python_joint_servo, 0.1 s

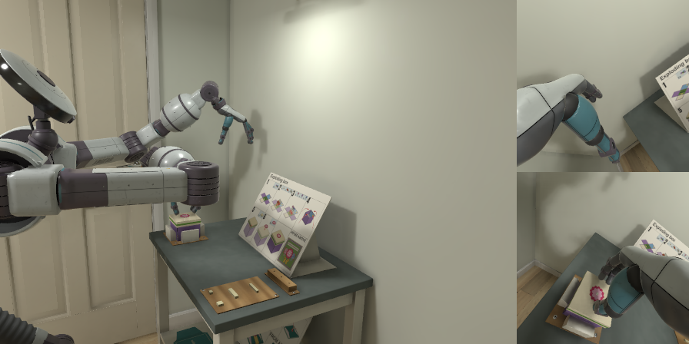R joints 122 6 -91 110 49 -94 97, 608 252 920, 4 1 -100, 99 13 4, 49, tips 21 22 153, 34 92 155, 9 92 155. L joints 116 49 -47 81 62 -92 21, 874 411 1178, 0 0 -100, -100 0 0, 119, tips 22 14 152, 30 -130 154, 6 -130 154. Torso joints 353. Base. Camera 351 -1244 1400, 35 91 -21, 93 -36 2
right.servo_j([2.121, 0.096, -1.596, 1.928, 0.858, -1.636, 1.687])
right.gripper.move(0.049)
right.move_thumb(0.021, 0.022, 0.153)
right.move_index(0.034, 0.092, 0.155)
right.move_middle(0.009, 0.092, 0.155)
left.servo_j([2.023, 0.859, -0.813, 1.413, 1.086, -1.612, 0.358])
left.gripper.move(0.119)
left.move_thumb(0.022, 0.014, 0.152)
left.move_index(0.030, -0.130, 0.154)
left.move_middle(0.006, -0.130, 0.154)
torso.move(0.353)
base.move(0.000, 0.000, 0.000)

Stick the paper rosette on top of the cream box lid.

right.gripper.move(0.047)
right.move_thumb(0.021, 0.024, 0.154)
right.move_index(0.034, 0.092, 0.154)
